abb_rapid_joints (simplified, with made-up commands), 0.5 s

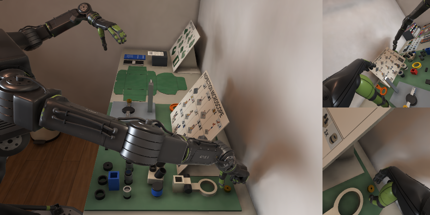R joints 79 58 -112 54 104 -25 1, 582 -523 54, -1 0 -100, 99 -12 -1, 41, tips 15 19 125, 23 75 125, 7 74 126, -10 40 66, -21 39 59. L joints 65 49 -40 76 121 -75 -56, 550 217 346, 13 -49 -86, -23 83 -50, 96, tips 15 12 123, 21 -106 124, 4 -106 125, -13 -107 122, -28 -104 102. Torso joints 433. Base. Camera -50 -845 778, 56 63 -54, 77 -63 6
T_ROB_R: MoveAbsJ [78.8,57.6,-111.8,53.7,103.7,-25.1,1.2], v10, fine, tool0;
T_ROB_R: g_MoveTo 40.6;
T_ROB_R: Set_thumb [14.6,18.9,124.5];
T_ROB_R: Set_index [23.3,74.7,125.3];
T_ROB_R: Set_middle [6.8,74.2,125.5];
T_ROB_R: Set_ring [-10.0,40.3,66.0];
T_ROB_R: Set_little [-21.5,38.7,59.3];
T_ROB_L: MoveAbsJ [64.9,49.2,-40.1,75.8,121.1,-74.8,-55.5], v10, fine, tool0;
T_ROB_L: g_MoveTo 96.0;
T_ROB_L: Set_thumb [15.1,12.0,123.1];
T_ROB_L: Set_index [21.1,-105.7,124.2];
T_ROB_L: Set_middle [4.0,-106.2,125.3];
T_ROB_L: Set_ring [-12.5,-106.9,121.5];
T_ROB_L: Set_little [-28.1,-104.4,102.2];
Set_torso [433.0];
Set_base [0.0,0.0,0.0];

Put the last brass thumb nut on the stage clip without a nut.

T_ROB_R: MoveAbsJ [71.8,53.4,-107.3,45.6,110.3,-23.5,-7.0], v80, fine, tool0;
T_ROB_R: g_MoveTo 40.8;
T_ROB_R: Set_thumb [14.3,18.9,124.8];
T_ROB_R: Set_middle [6.6,73.9,125.5];
T_ROB_R: Set_ring [-10.0,40.5,65.8];
T_ROB_R: Set_little [-21.2,38.6,59.2];
T_ROB_L: MoveAbsJ [63.8,49.3,-40.1,75.9,121.1,-74.3,-56.4], v10, fine, tool0;
Set_torso [441.2];
